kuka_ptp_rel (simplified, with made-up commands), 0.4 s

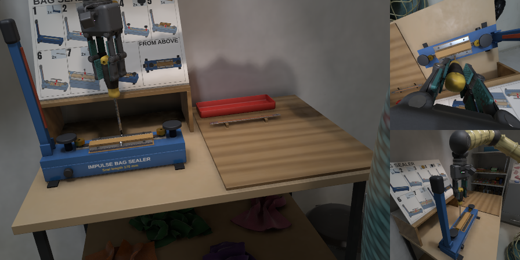R joints 124 21 59 84 -57 -79 -58, 818 -36 239, 1 -2 -100, 95 32 0, 31. Torso joints 534. Base. Camera 80 422 435, 66 -64 -40, -72 -69 -7

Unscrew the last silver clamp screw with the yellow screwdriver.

PTP_REL {A1 -3.56, A2 1.81, A3 5.96, A4 0.22, A5 -4.50, A6 -3.74, A7 -43.04}
GRIP(0.0)
